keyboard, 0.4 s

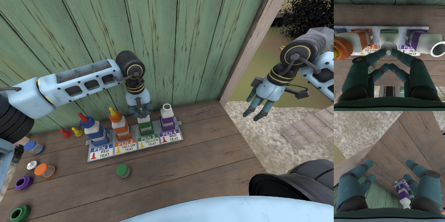R 328 374 305, -1 100 0, -49 0 -87, 67, tips 19 -42 131, 19 42 131, -19 42 131, -19 -42 131. L -106 427 324, 0 100 0, 97 0 24, 8, tips 18 11 131, 19 -14 131, -19 -6 130, -19 6 130. Base. Camera 614, 0 79 61, 100 0 0

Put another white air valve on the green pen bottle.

L> r2 thumb 0 8 2 index 0 -12 4 middle 0 -7 3 ring 0 9 3
